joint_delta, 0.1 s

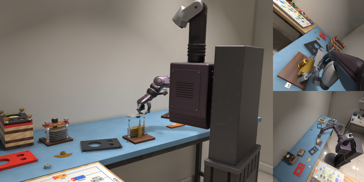R joints 80 72 -90 106 111 -50 -44, 452 -222 124, 3 5 -100, 39 92 6, 5, tips 15 26 90, 15 50 91, 5 37 53, -8 35 48, -17 33 46. Torso joints 646. Base. Camera -354 841 455, 62 -77 -15, -78 -63 1

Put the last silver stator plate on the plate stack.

R497501498502498501503495t501507498i501494497m500500500r500500500l501500500 B500500500
